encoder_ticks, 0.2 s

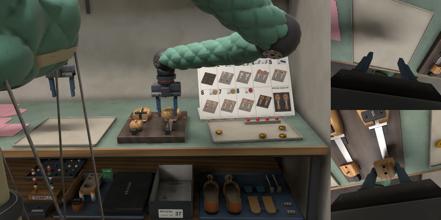R joints 52 37 -82 99 57 -80 46, 691 -111 99, 0 0 -100, 30 -95 0, 51. L joints 46 60 -72 114 62 -79 70, 626 326 173, 0 0 -100, 30 -95 0, 70. Torso joints 945. Base. Camera -509 -623 507, 88 38 -29, 38 -92 -5
2642,2464,1114,3174,2702,1141,2568,51,2575,2731,1225,3340,2754,1147,2848,70,945,0,0,2048

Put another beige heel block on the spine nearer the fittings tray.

2637,2462,1114,3168,2699,1145,2570,41,2575,2731,1225,3340,2754,1147,2848,70,945,0,0,2048
